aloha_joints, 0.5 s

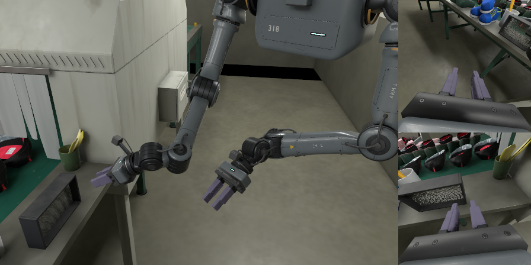R joints 17 7 -32 60 70 -41 -153, 553 -374 103, 46 -73 -50, -85 -53 0, 28. L joints 7 10 -81 86 60 -35 -162, 389 -46 95, 83 -15 -54, -17 -98 0, 32. Torso joints 548. Base. Camera 949 382 691, -67 -58 -46, -66 75 1
[0.127, 0.177, -1.413, 1.503, 1.040, -0.620, -2.819, 0.35, 0.290, 0.125, -0.567, 1.046, 1.219, -0.717, -2.677, 0.29, 0.548, 0.000, 0.000, 0.000]

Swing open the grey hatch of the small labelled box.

[0.128, 0.177, -1.412, 1.502, 1.039, -0.620, -2.818, 0.35, 0.333, 0.130, -0.528, 0.932, 1.104, -0.683, -2.581, 0.29, 0.548, 0.000, 0.000, 0.000]
